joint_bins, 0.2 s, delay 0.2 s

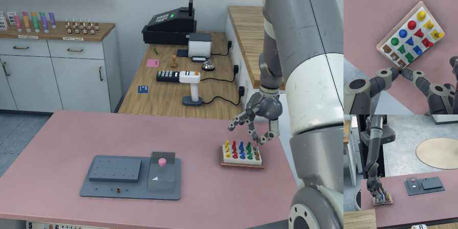R joints 11 51 -19 89 8 51 -77, 616 -244 92, 0 0 -100, 91 42 0, 4, tips 0 -16 175, 30 100 174, 0 11 178, -30 101 174. Torso joints 828. Base. Camera -74 253 697, 81 -21 -55, -24 -97 1

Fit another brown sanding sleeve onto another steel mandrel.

128 128 128 128 128 128 128 0 128 128 128 128 128 128 128 128 128 128 128 128 128 128 128 128
